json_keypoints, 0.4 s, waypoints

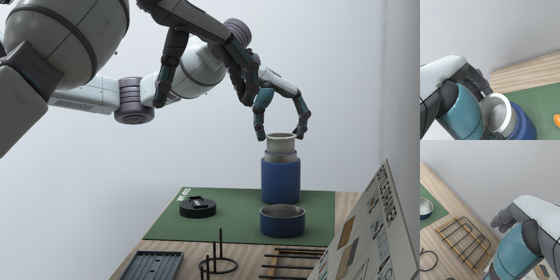R 567 -399 340, 0 0 -100, 100 0 0, 119, tips 21 -14 152, 30 130 154, 6 130 155. L 817 81 172, 0 -1 -100, -100 -5 0, 71, tips 21 -12 153, 30 -104 155, 6 -103 155. Base. Camera 419 -1517 505, 14 97 -21, 99 -15 -2
{"right": {"points": [567.4, -398.6, 459.8, 498.0, -398.6, 339.8, 637.0, -398.5, 339.9], "thumb": [21.3, -13.5, 151.9], "index": [29.9, 129.6, 153.6], "middle": [5.7, 130.2, 154.5]}, "left": {"points": [816.5, 82.1, 292.0, 771.2, 79.0, 171.9, 862.5, 83.9, 172.1], "thumb": [21.0, -11.8, 153.3], "index": [30.1, -104.2, 154.6], "middle": [6.0, -103.0, 154.6]}, "base": [0.0, 0.0, 0.000]}

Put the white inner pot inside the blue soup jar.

{"right": {"points": [567.3, -398.7, 459.8, 497.8, -398.7, 339.8, 636.8, -398.7, 339.9]}, "left": {"points": [815.8, 83.2, 259.1, 777.9, 80.4, 139.0, 854.5, 84.6, 139.3], "thumb": [22.7, -15.8, 153.3], "index": [29.9, -100.1, 154.6], "middle": [6.0, -102.6, 154.6]}}
